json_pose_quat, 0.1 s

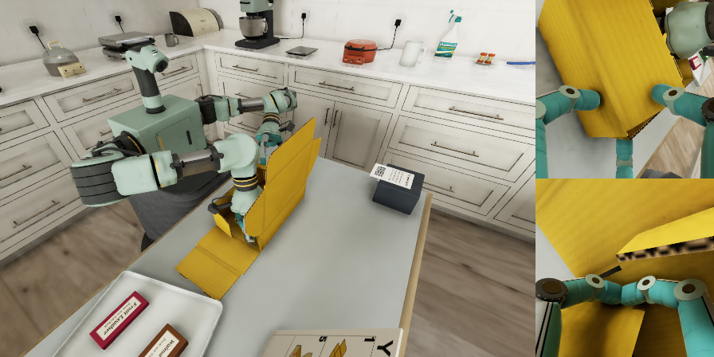R 565 -168 14, 24 -20 -95, -40 87 -28, 0, tips 0 -9 130, 4 0 130, -10 3 132. L 475 35 85, 36 -78 -51, 6 -53 85, 55, tips 0 38 146, 28 -19 140, -30 -18 139. Base. Camera 812 -484 555, -41 64 -64, 84 53 -1
{"right": {"position": [0.565, -0.168, 0.014], "rotation": [0.096, -0.222, 0.962, -0.124], "gripper": 0.000, "thumb": [0.000, -0.009, 0.130], "index": [0.004, 0.000, 0.130], "middle": [-0.010, 0.003, 0.132]}, "left": {"position": [0.475, 0.035, 0.085], "rotation": [0.473, 0.861, 0.116, 0.147], "gripper": 0.055, "thumb": [0.000, 0.038, 0.146], "index": [0.028, -0.019, 0.140], "middle": [-0.030, -0.018, 0.139]}, "base": [0.000, 0.000, 0.000]}

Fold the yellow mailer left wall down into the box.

{"right": {"position": [0.567, -0.170, -0.001], "rotation": [0.095, -0.222, 0.963, -0.124], "gripper": 0.008, "thumb": [0.000, 0.006, 0.120], "index": [-0.012, -0.008, 0.112], "middle": [0.014, -0.008, 0.110]}, "left": {"position": [0.476, 0.032, 0.084], "rotation": [0.467, 0.864, 0.113, 0.151], "gripper": 0.040, "index": [0.028, -0.015, 0.140], "middle": [-0.026, -0.016, 0.138]}}
